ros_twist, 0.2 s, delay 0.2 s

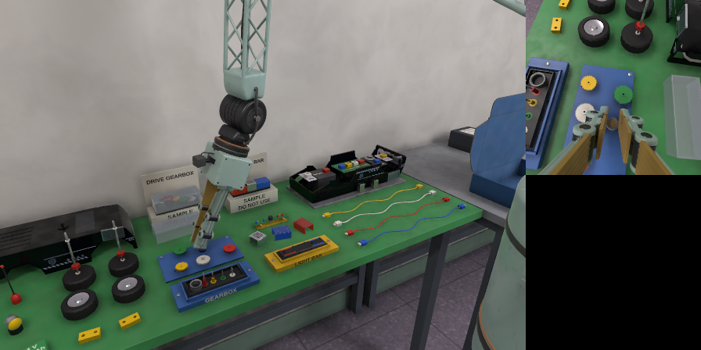R 623 454 848, 0 42 -91, 100 0 0, 18. Camera -132 631 1362, 82 -40 -41, -45 -89 -4

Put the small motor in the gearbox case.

twist: {linear: {x: -0.162, y: 0.068, z: 0.070}, angular: {x: -0.03, y: -0.02, z: -0.01}}
gripper: {position: 0.000}
